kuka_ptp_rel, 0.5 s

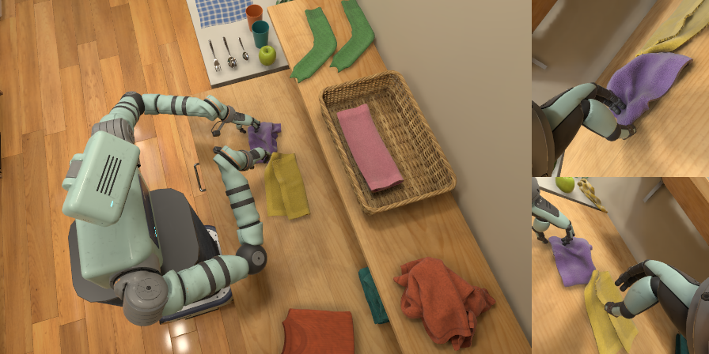R joints 71 8 -56 98 66 -117 103, 446 129 957, 3 1 -100, 94 34 3, 33, tips 13 17 104, 18 62 105, 3 62 105. L joints 5 53 -10 114 55 -57 32, 465 332 826, 17 -4 -98, -96 23 -18, 32, tips 13 -17 104, 18 -62 105, 3 -61 105. Torso joints 248. Base. Camera 358 -400 2130, 8 37 -93, 96 -29 -4

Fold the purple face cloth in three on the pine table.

R: PTP_REL {A1 0.03, A2 -0.04, A3 0.00, A4 -0.14, A5 -0.03, A6 0.09, A7 -0.09}
L: PTP_REL {A1 -0.19, A2 -0.97, A3 -0.75, A4 -1.48, A5 -1.18, A6 1.64, A7 -1.30}
L: GRIP(31.9)
